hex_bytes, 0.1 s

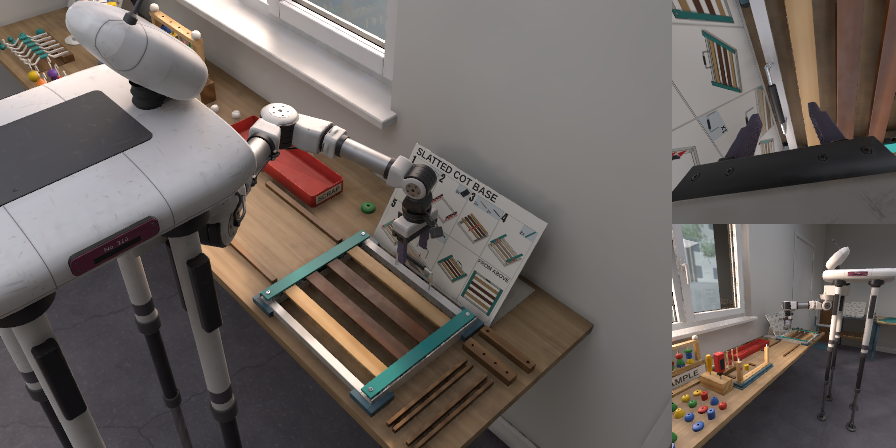R 197 1185 1180, 1 100 0, -75 1 -67, 65. Base. Camera 1310, 0 68 73, 100 0 0

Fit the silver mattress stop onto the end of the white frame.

7FA8C67298008008005A8800800800
